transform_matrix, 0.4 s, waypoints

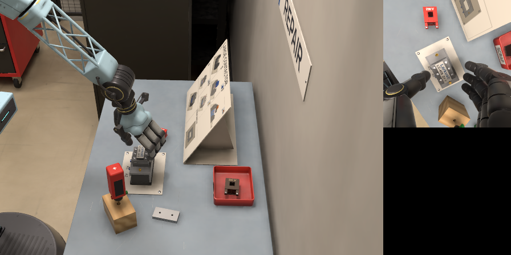R 668 98 138, 14 15 -98, 93 -35 8, 77, tips 0 -51 176, 30 49 178, 0 49 178, -30 49 178. Base. Camera 998 -977 1186, -11 75 -66, 99 16 1
matrix: 0.333 0.932 0.144 0.668 0.923 -0.353 0.150 0.098 0.191 0.083 -0.978 0.138; gripper: 0.077; thumb: 0.000 -0.051 0.176; index: 0.030 0.049 0.178; middle: 0.000 0.049 0.178; ring: -0.030 0.049 0.178
base: 0.000 0.000 0.000

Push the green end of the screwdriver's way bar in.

matrix: 0.667 0.670 0.326 0.669 0.647 -0.738 0.191 0.092 0.368 0.084 -0.926 0.141; thumb: 0.000 -0.052 0.176; ring: -0.030 0.050 0.178
